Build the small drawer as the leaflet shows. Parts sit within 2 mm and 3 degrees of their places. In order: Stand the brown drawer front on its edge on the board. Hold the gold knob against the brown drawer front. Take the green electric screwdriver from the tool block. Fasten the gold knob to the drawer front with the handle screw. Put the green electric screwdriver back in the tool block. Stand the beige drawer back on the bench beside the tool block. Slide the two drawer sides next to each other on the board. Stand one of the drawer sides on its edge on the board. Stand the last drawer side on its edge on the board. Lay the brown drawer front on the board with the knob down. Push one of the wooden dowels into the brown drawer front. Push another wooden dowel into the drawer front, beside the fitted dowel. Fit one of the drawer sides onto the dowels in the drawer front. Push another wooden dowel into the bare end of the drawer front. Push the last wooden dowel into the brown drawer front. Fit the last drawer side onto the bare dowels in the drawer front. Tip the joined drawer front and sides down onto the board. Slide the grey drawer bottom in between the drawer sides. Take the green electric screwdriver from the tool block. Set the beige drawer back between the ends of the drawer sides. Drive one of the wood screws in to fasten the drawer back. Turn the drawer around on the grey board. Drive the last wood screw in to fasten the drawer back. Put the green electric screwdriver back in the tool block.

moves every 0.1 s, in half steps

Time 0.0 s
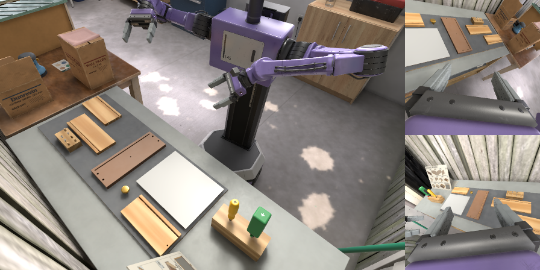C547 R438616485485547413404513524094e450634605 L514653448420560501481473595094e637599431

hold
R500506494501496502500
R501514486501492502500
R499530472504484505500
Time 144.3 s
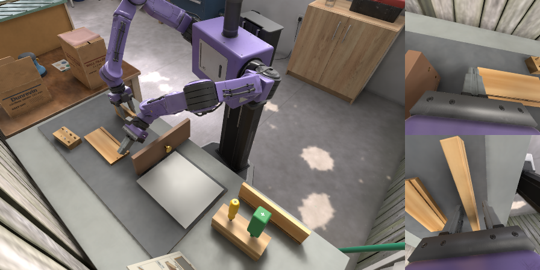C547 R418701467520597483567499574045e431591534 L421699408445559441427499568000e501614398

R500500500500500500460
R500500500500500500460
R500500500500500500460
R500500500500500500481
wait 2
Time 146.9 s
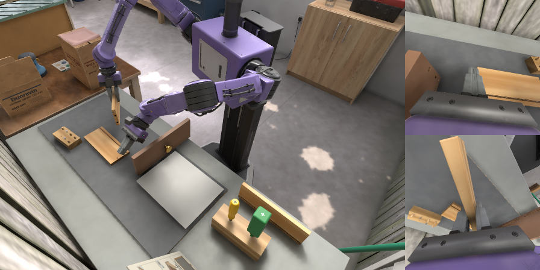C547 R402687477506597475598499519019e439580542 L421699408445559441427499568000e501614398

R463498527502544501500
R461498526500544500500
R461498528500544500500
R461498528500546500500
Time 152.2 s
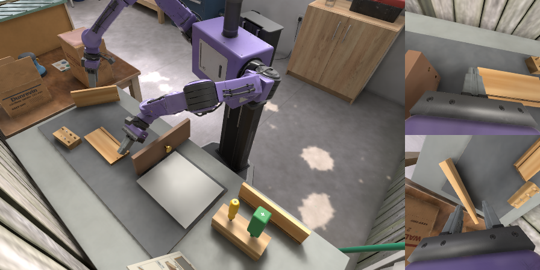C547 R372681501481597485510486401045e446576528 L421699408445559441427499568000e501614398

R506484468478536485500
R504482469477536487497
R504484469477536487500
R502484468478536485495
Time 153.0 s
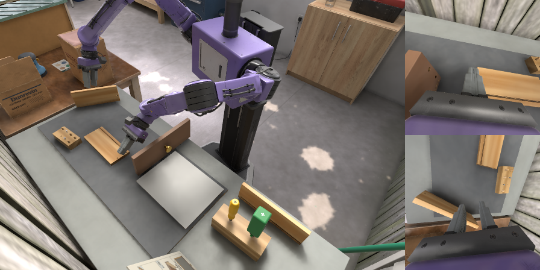C547 R373677489486593465461463416032e445576530 L421699408445559441427499568000e501614398

R504498469478536485500
R504498469478536485495
R502498468478536485500
R501498470477536487495
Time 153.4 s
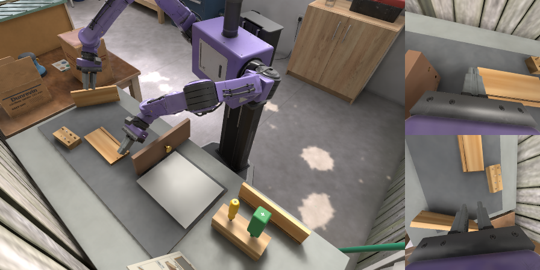C547 R374676483485589456439457433023e444576532 L421699408445559441427499568000e501614398

R501498470477536487500
R501496470477536487495
R501496470478536485500
R501496470478536485496
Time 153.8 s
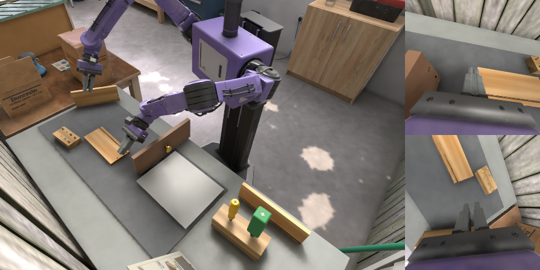C547 R374676477481583448422455456013e443577534 L421699408445559441427499568000e501614398

R501498470478536485500
R501498470477536487500
R500498471477538487500
R501496470477538487492
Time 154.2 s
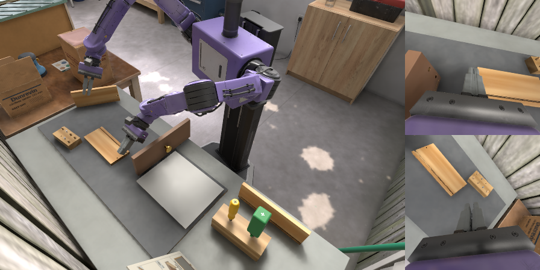C547 R374676471475577442411458482008e442578537 L421699408445559441427499568000e501614398

R501496470477536487500
R500500471478536485500
R500510471478536485500
R498520471478536485500
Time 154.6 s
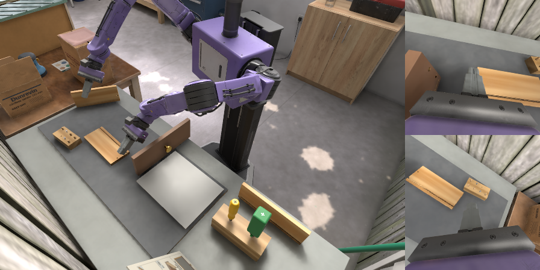C547 R374676466468571438407466509000e439580541 L421699408445559441427499568000e501614398

R501536470477536487500
R503548470478534485500
R500552476478536485500
R495552478477536487500
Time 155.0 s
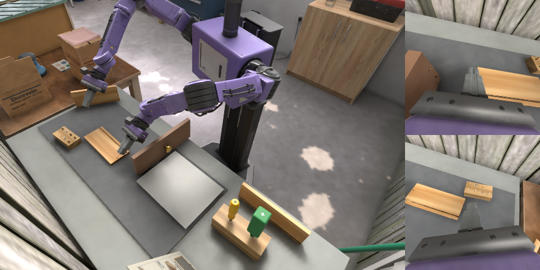C547 R375684460460566437409477534000e428599556 L421699408445559441427499568000e502614398

R492552479476538489500
R493552477476538489500
R497552474479536488500
R498548475479534488500
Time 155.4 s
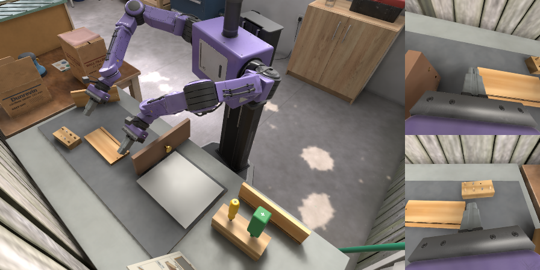C547 R373692456451562438417489555000e423620560 L421699408445559441427499568000e501614398

R500540480482526492500
R502528486487518494500
R502514492
R502506496
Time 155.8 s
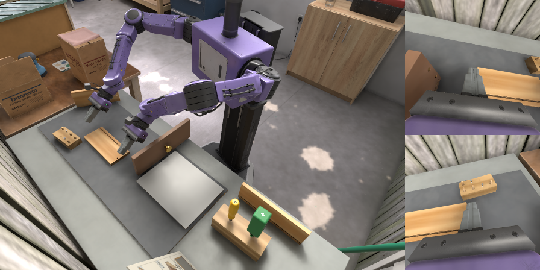C547 R373699453445559441426499568000e422628558 L421699408445559441427499568000e501614398

hold
hold
hold
R500506500 L502506501
R502514501 L504516502498500499500
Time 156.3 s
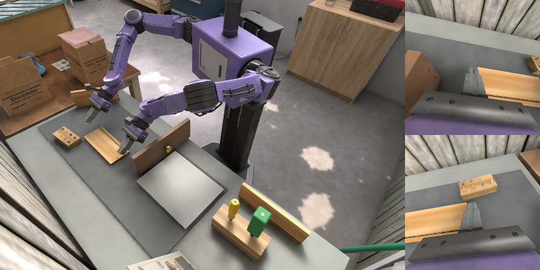C547 R373700453445559441427500568000e421628558 L421699408445559441427499568000e501615398

R503530499 L503532503
R503542497498500499500 L500546504
R504550495 L497552505
R507550494 L495550506
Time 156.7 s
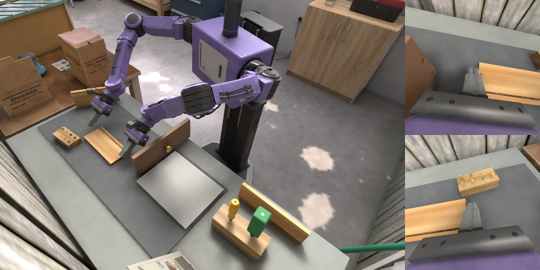C547 R374707453445559440427500568000e421633556 L422707409445559440426500568000e499619400

R510536492 L491536509
R513522491 L489522510
R511508490 L490510511
R510502492 L491502509
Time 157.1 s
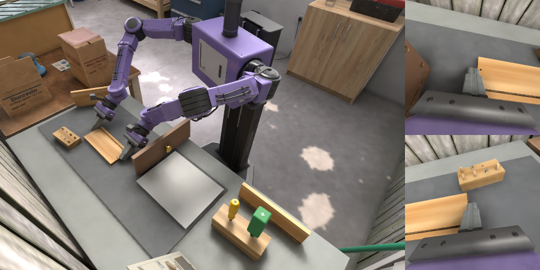C547 R376712451445558440427500568000e421636554 L420712410445559440426500568000e497624402

R508498493 L495498506500500500500
R507494494501498498500 L494492508
R509486500505498494500 L495484515506500496500
R509478509510498489500 L496476522512502492500
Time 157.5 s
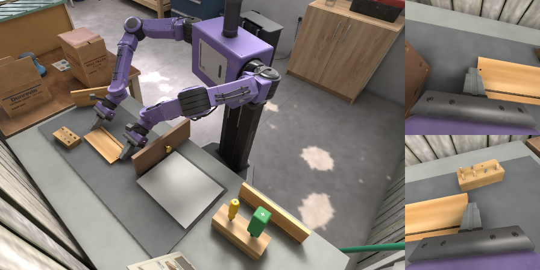C547 R375711451445560442427500569000e421635554 L420711411447560440426501567000e497624403

R512474521517498482500 L497472534520502485500
R514474533525496474500 L499474546527502479500
R512478541529498470500 L499478555532502473500
R510478544532498469500 L497478558535502472500
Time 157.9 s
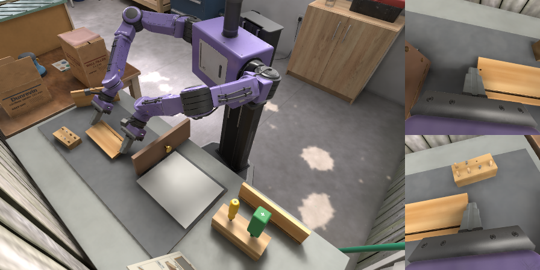C547 R376707458454574451427499568000e421622553 L420707418456574449426501567000e499621401

R512480545533498467500 L500480557536502470500
R515480544533498467500 L500480557538502471500
R518482541533498467500 L504482553538502471500
R522484539533498467500 L508482550536502470500
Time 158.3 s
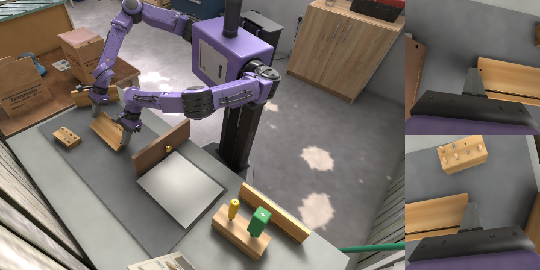C547 R377704467469590469427498568000e422612550 L421704427472590467426501567000e499622400

R526486534532500464500 L513484548536500470500
R528486530532500464500 L517484545536500470500
R530488529531500466500 L517486543538500471500
R530488529533500467500 L517488543538500471500
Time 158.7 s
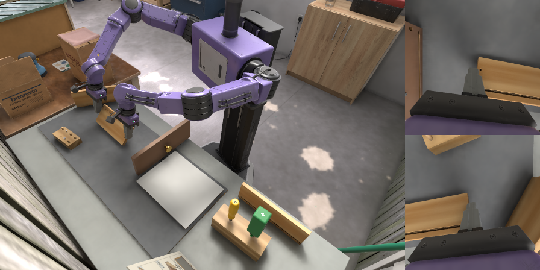C547 R381702474489599490427499568000e423610546 L425702434491599487426502567000e499624400

R532490530533500467500 L517488543538500471500
R530490529533500467500 L517490543536500470500
R531492532531500466500 L517490543536500470500
R531494532532500464500 L518494546536500470500
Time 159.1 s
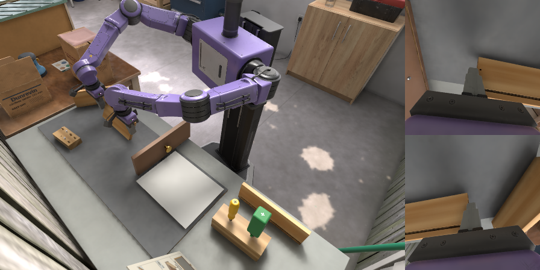C547 R385701481508599511427498568000e423609537 L429701441511599509426502568000e497627402

R532496530532500464500 L518494546538500471500
R530496529533500467500 L517496543538500471500
R531498528533500467500 L518498541535498472500
R529500527530502468500 L518500541532498473500
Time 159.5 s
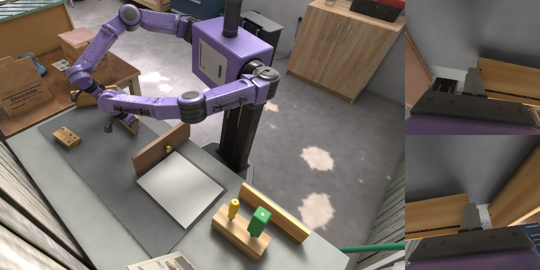C547 R389701488527591532426498567000e423613527 L433701447529591529427501568000e495633407

R527506523524502472500 L514504537528498478500
R522510515518502480500 L508508530523500484500
R516512508510502487500 L504510520516500490500
R511512501 L504510511
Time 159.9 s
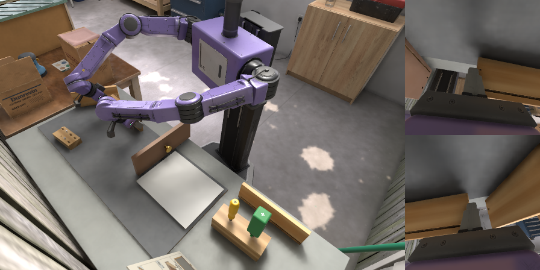C547 R391702492538582544426498567000e424618520 L435703452540582541427501568000e493638411

R504508500 L505508503
R497504503 L510506498
R493500506 L510504492
R492500507 L509500491
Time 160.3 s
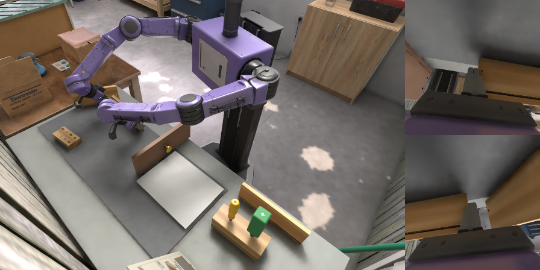C547 R391704493539581543426499568000e424620520 L436704452540581543427500568000e494638410

R495500506 L505498494
hold
hold
hold
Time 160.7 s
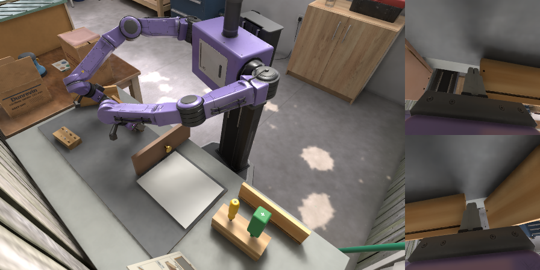C547 R390704494539581543426500568000e424620520 L437704451540581543427500568000e494638408

hold
R499486497 L499488497
R496470494 L496472494
R492444490 L492446490
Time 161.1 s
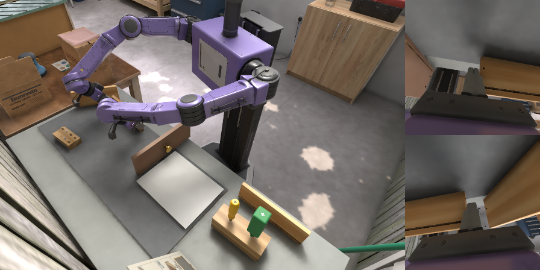C547 R390702493540581543426500568000e424619520 L437702450540581543427500568000e494637408

R489426486 L491426487
R485418480497500503500 L495414482497498503500
R481426474493498506500 L506416478493498506507
R478446468484498510500 L524428472485498513500
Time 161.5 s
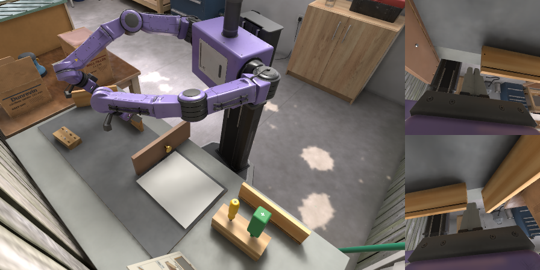C547 R386687489537583541426500567000e425613519 L436686447537583541426500567004e496629405

R474470461477498516500 L544440467478500519514
R470488455470498521500 L562456465472498522500
R469496453466496526510 L572470463469498525515
R468498450465496528507 L577486463468496527500
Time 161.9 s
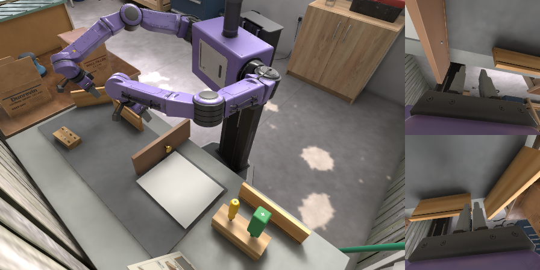C547 R382684482527592528425502566010e425609523 L446679441525593528425501566032e507619390

R466500449465496528500 L578494461468496527513
R466500449463496527505 L578500461468498527500
R464498448463496527508 L576502460468498527500
R466498449463496527500 L576502460468498527500
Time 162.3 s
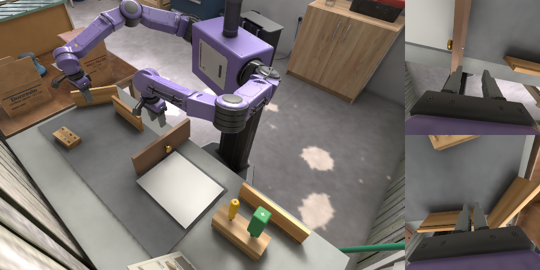C547 R375684472508600504422503563012e424608530 L461678433505600506423500564045e522613379

R466498449463496527504e496496533 L576502460468496527500
R467498447463496527500 L573500461469496525500
R467496447465496528503 L567500465469498523500
R466496449465496528500 L553500472476498518500
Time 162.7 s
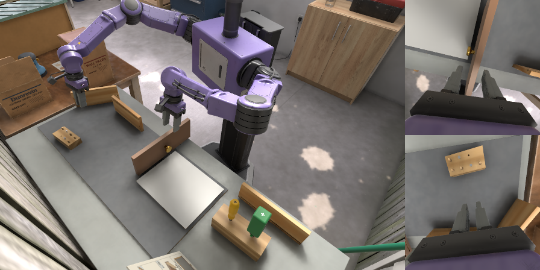C547 R369683462491598482420504560019e423608536 L474678426488598486422500563045e536609374

R468496450463496527503 L538500480483498512500
R467496452463496527500 L520500490490498507500
R468494450463496527500
R466492449463496527500
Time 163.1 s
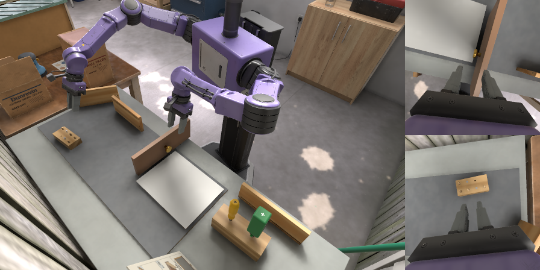C547 R363682453476588460418503557022e422610541 L478678424484597481422500562045e540607373

R468492450463496527500
R468492450464496525500
R469492453466496526500
R469492453466496526500
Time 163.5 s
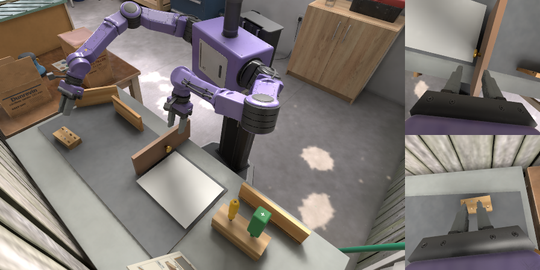C547 R357680444464573442416502555022e421615543 L478678424485597481422500562045e540607373

R474494457469496525500
R478494466473498521500
R487496476482498516500
R492498488490498508500
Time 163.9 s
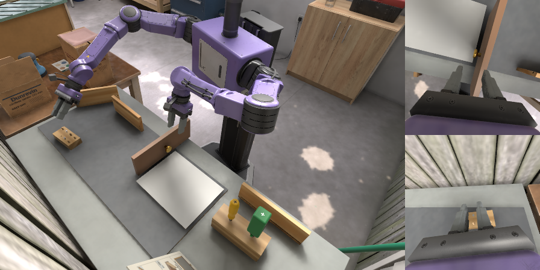C547 R353679438457559432415500553022e421619542 L478678424485597481422500562045e540607373

hold
hold
hold
B500500499
B501500490
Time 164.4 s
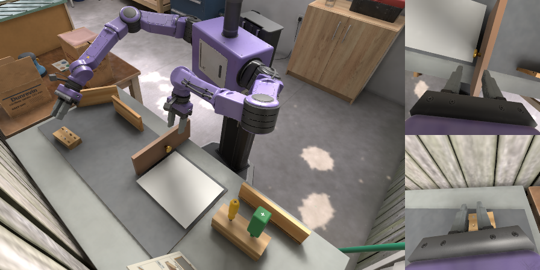C547 R353679438457557430415500553022e420620542 L478678424485597481422500562045e540607373

B503500476
R498500504 B504500467
L497500503 B503500473
hold
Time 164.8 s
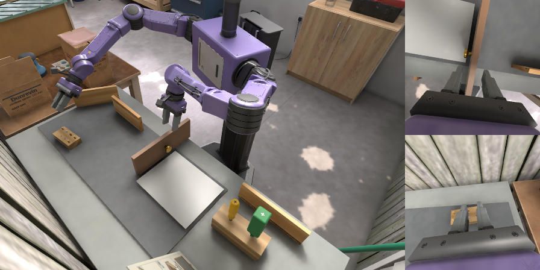C547 R347680452452557434419500559022e423619551 L471678429483597482427500568045e529607372

R504498495
hold
hold
L498500499
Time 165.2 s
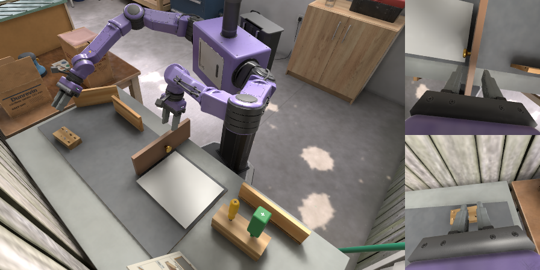C547 R348679451452557434419500559022e423620550 L471678429483597482427500568045e529607372

hold
hold
hold
hold
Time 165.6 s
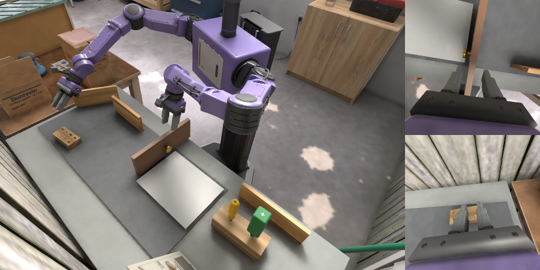C547 R348679452452557434419500559022e423620550 L471678429483597482427500568045e529607372

hold
hold
L500508500
L499518497
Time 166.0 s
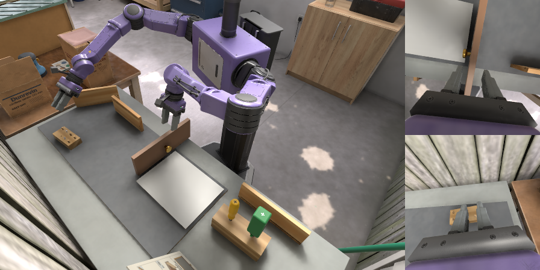C547 R348679452452557434419500559022e423620550 L471678429483597482427500568045e529607372

L498534495500498500500
L494544493
L492552493501498498500
L493552491
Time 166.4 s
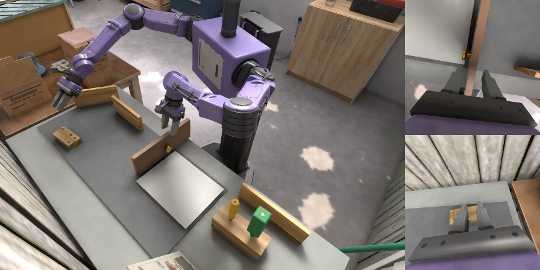C547 R348679452452557434419500559022e423620550 L470686428484597482426500567045e527610372

L493552491
L495546492
L494536493
L495524496
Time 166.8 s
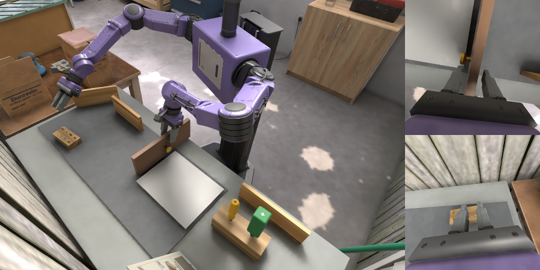C547 R348679452452557434419500559022e423620550 L469694426484597482426500567045e525615372

L499514497
hold
hold
hold
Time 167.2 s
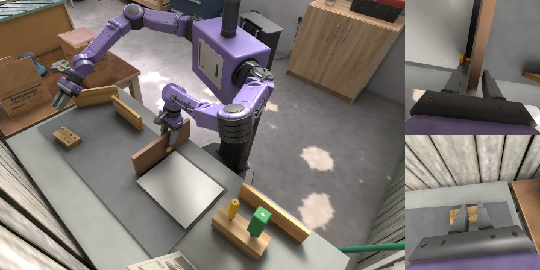C547 R348679452452557434419500559022e423620550 L469696426484597482426500567045e525615372

L500500500500500500460
L500500500500500500460
L500500500500500500463
hold
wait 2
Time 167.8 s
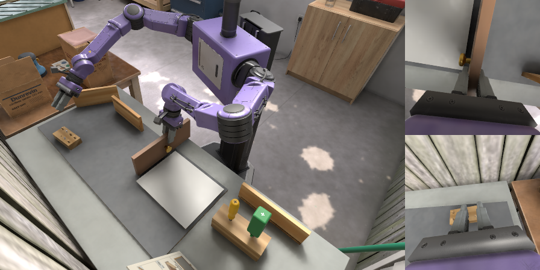C547 R348679452452557434419500559022e423620550 L469696426484597482426500567022e525615372

hold
hold
L497496501502500501500
L493492502503502503500
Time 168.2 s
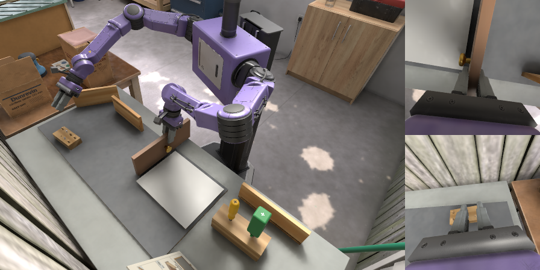C547 R348679452452557434419500559022e423620550 L469696426484597482426500567022e525615372

L480488501509506505500
L467484503514510509500
L451482505523514513500
L440482507528518517500
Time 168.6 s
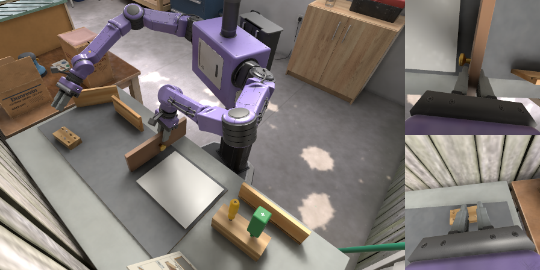C547 R348679452452557434419500559022e423620550 L462694426478597495431488572022e528617370

L434482505530520517500
L432484505529520519500
L432488505531520520500
L432494505531520520500
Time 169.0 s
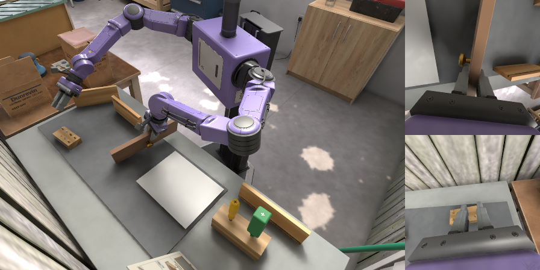C547 R347679452452557434419500559022e423620550 L451692427470594515442469575022e532623368

L432498505531520520500
L430500504531520520500
L435504503531522520500
L439508503532522518500
